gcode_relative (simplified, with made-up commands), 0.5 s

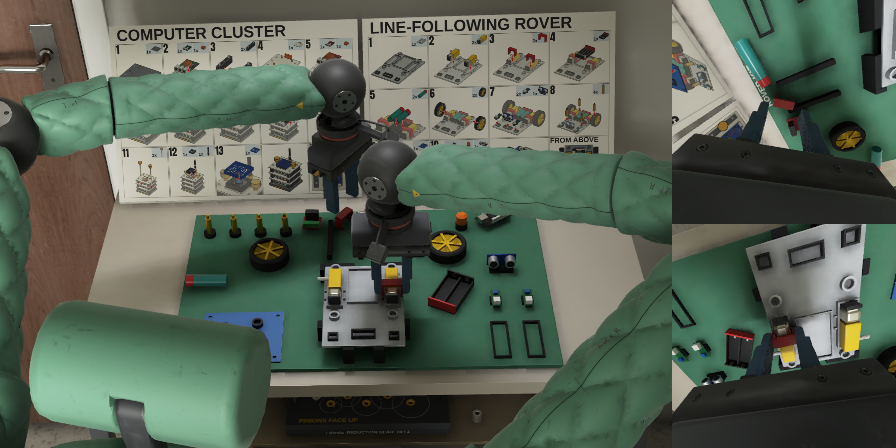R 650 -126 61, 1 0 -100, -19 98 0, 30. L 837 -11 67, -1 0 -100, -91 41 1, 43. Camera -556 -355 1190, 75 19 -64, 21 -98 -4

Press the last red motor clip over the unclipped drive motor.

T1 G91 G1 X-0.2 Y0.0 Z-14.1 A0.0 B0.0 C0.0 S0.0
T2 G91 G1 X-0.4 Y-0.1 Z0.4
